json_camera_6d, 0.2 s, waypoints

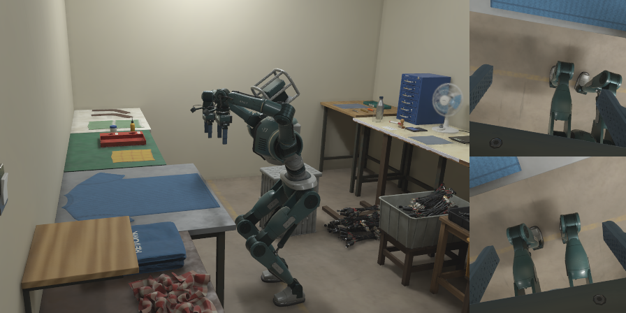R -150 -131 2528, -2 96 29, -23 -29 93, 110. L -61 -86 2153, -2 96 29, -23 -29 93, 110. Base. Camera 1639, 2 -96 -29
{"right": {"position": [-0.150, -0.131, 2.528], "rotation": [-0.973, 0.046, -0.224, -0.228, -0.289, 0.930], "gripper": 0.110}, "left": {"position": [-0.061, -0.086, 2.153], "rotation": [-0.973, 0.046, -0.226, -0.229, -0.289, 0.930], "gripper": 0.110}, "base": [0.000, 0.000, 0.000]}

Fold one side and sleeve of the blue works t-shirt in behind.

{"right": {"position": [-0.150, -0.131, 2.528], "rotation": [-0.973, 0.046, -0.224, -0.228, -0.289, 0.930], "gripper": 0.107}, "left": {"position": [-0.061, -0.086, 2.153], "rotation": [-0.973, 0.046, -0.226, -0.229, -0.289, 0.930], "gripper": 0.110}, "base": [0.000, 0.000, 0.000]}
